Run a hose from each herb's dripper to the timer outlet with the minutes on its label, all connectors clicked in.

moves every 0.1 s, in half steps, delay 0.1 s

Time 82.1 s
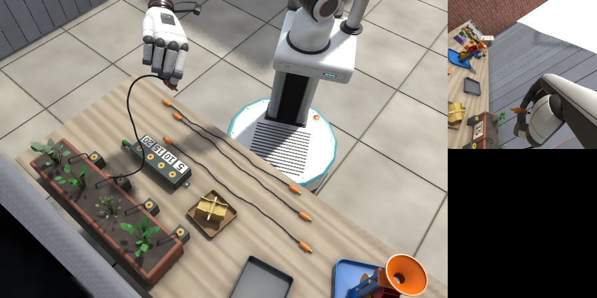C557 R465666407481579442540452422001t524549655i526578657m509564589r486561579l469559572e550596506

R460416487
R464412486
R467412487
R469410487498500501500
R471406486
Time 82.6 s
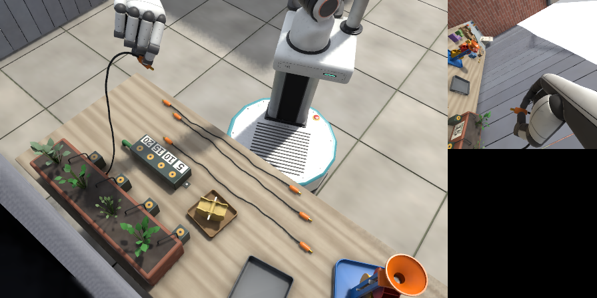C557 R452641402479578440543453423001t524549655i526578657m509564589r486561579l469559572e542601503

R473412487
R480430489
R488448493
R494464495
R498476499
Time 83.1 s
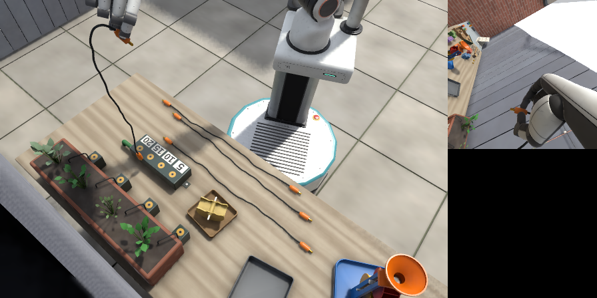C557 R446623399479578440544453423001t524549655i526578657m509564589r486561579l469559572e535607500

R500486500
hold
hold
hold
hold
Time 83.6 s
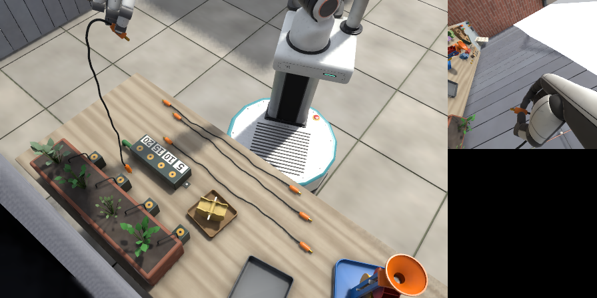C557 R446620399479577440544452424001t524549655i526578657m509564589r486561579l469559572e533608500

hold
R504496501
hold
hold
R504498501
